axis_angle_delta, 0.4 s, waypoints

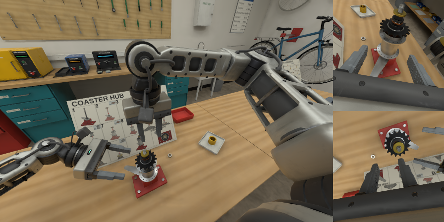R 351 -106 229, 1 -1 -100, 9 100 -1, 38. L 372 -11 124, -37 -85 -37, -92 40 0, 80. Base. Camera 119 -40 475, 74 -38 -56, -45 -89 0

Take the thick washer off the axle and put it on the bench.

right position: -1.4 2.9 -3.3; rotation: 0.88 0.35 0.31 0.3
left position: 0.0 0.0 0.0
base: -0.1 0.0 0.0
